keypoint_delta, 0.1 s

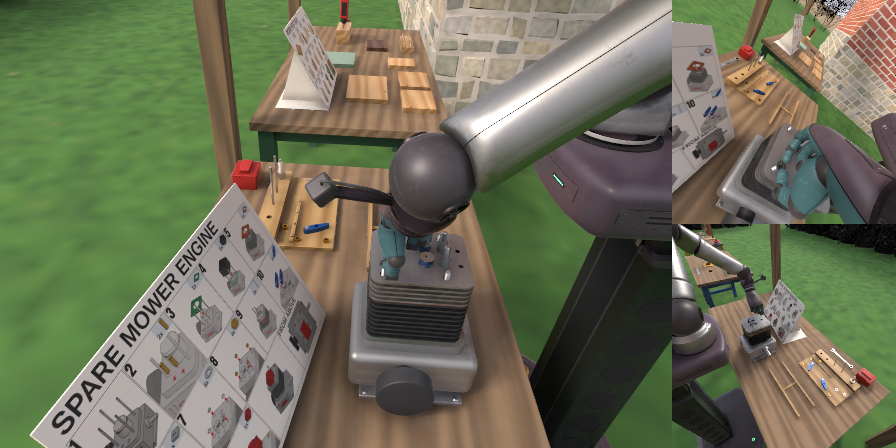R 83 402 456, 0 100 0, 8 0 100, 3, tips 18 34 107, 19 58 108, 6 45 63, -10 42 56, -22 42 51. Base. Camera 628, 1 59 81, 100 -3 0

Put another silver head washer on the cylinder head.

R500504501501499504500499496t500506498i500494498m500500500r500500500l500500500 B500500500
